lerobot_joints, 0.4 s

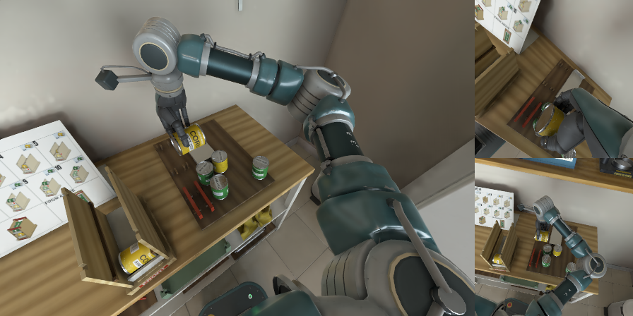R joints 90 33 -73 98 86 -101 51, 498 -44 1106, -46 -9 -88, 86 21 -47, 57, tips 14 10 124, 21 82 125, 4 83 125, -12 83 122, -27 79 109. Torso joints 730. Base. Head -25 50. Camera 124 -36 1446, 57 -27 -77, -43 -90 0
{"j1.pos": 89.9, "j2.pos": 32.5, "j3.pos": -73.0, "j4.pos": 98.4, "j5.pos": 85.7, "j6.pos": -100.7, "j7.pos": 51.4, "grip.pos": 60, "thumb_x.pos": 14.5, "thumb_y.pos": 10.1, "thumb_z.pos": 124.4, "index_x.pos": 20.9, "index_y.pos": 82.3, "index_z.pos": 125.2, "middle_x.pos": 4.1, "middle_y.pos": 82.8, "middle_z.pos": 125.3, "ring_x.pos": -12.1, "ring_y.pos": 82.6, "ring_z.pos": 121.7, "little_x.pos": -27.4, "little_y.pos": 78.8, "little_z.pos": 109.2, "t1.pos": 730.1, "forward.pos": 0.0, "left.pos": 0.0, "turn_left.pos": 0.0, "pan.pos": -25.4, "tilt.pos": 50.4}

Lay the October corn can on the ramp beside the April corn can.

{"j1.pos": 90.8, "j2.pos": 25.1, "j3.pos": -73.3, "j4.pos": 97.3, "j5.pos": 85.8, "j6.pos": -101.9, "j7.pos": 57.4, "grip.pos": 45, "thumb_x.pos": 16.5, "thumb_y.pos": 50.1, "thumb_z.pos": 114.4, "index_x.pos": 20.4, "index_y.pos": 60.2, "index_z.pos": 121.4, "middle_x.pos": 4.6, "middle_y.pos": 69.0, "middle_z.pos": 122.4, "ring_x.pos": -12.3, "ring_y.pos": 76.7, "ring_z.pos": 121.5, "little_x.pos": -26.4, "little_y.pos": 76.8, "little_z.pos": 109.2, "t1.pos": 730.2, "forward.pos": 0.0, "left.pos": 0.0, "turn_left.pos": 0.0, "pan.pos": -25.4, "tilt.pos": 50.4}
